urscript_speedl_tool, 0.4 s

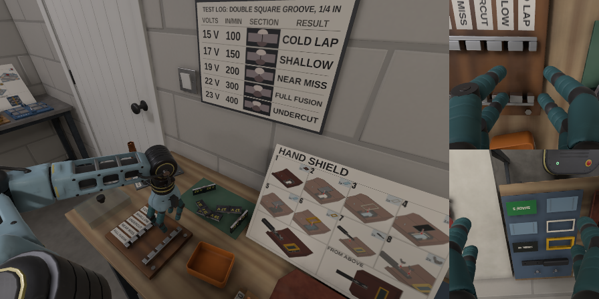R 440 295 -166, 0 100 0, -77 0 64, 112, tips 19 -66 131, 19 66 131, -19 66 131, -19 -66 131. L -175 529 432, -9 99 6, 58 0 82, 41, tips 19 29 137, 19 -28 137, -19 -27 137, -19 25 136. Base. Head 40 33. Camera 1411, 0 55 84, 100 0 0

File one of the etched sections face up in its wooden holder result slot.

speedl(in_tool([0.000, 0.000, 0.000, 0.00, 0.00, 0.00]), a=5) # right
rq_move(0) # right
set_thumb([0.000, 0.000, 0.000]) # right
set_index([0.000, 0.000, 0.000]) # right
set_middle([0.000, 0.000, 0.000]) # right
set_ring([0.000, 0.000, 0.000]) # right
speedl(in_tool([0.000, 0.000, 0.000, 0.00, 0.00, 0.00]), a=5) # left
rq_move(0) # left
set_thumb([0.000, 0.038, -0.010]) # left
set_index([0.000, -0.043, -0.012]) # left
set_middle([0.000, -0.046, -0.012]) # left
set_ring([0.000, 0.045, -0.011]) # left
set_base([0.000, 0.000, 0.000])
set_head([0.00, 0.00])
